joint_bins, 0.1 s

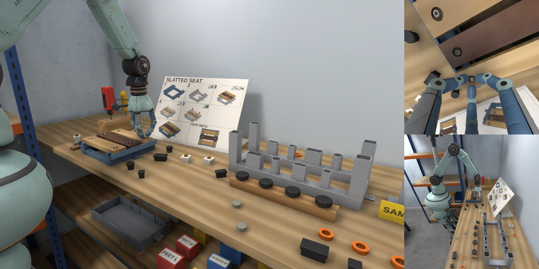R joints -2 32 113 -2 29 -31, 446 14 74, 0 -1 -100, 82 58 -1, 16, tips 0 -15 146, 14 8 147, -14 8 146. Torso joints 307. Base. Camera -114 -726 354, 74 60 -30, 62 -78 -2

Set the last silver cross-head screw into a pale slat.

128 128 128 128 129 128 28 128 128 128 128 128 128 128 128 128 128 128 128 128
